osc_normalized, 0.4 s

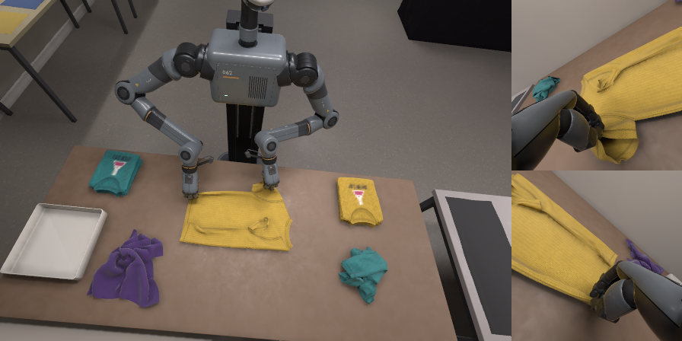R 417 -200 38, -7 0 -100, 100 -3 -7, 0, tips 18 44 121, 25 59 124, 6 57 123, -13 54 121. L 367 124 72, -7 -5 -100, -92 -38 8, 0, tips 17 -46 120, 24 -53 124, 6 -56 125, -13 -51 121. Base. Camera 872 21 1085, -49 5 -87, -4 100 7

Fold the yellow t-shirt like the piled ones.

[0.089, -0.005, 0.067, 0.007, 0.195, -0.001, 1.00, 0.000, 0.000, 0.000, 0.000, 0.000, 0.000, 0.000, 0.000, 0.000, 0.000, 0.000, 0.000, 0.220, 0.002, 0.158, -0.043, 0.195, -0.248, 1.00, 0.000, 0.000, 0.000, 0.000, 0.000, 0.000, 0.000, 0.000, 0.000, 0.001, 0.011, 0.000, 0.000, 0.000, 0.000]
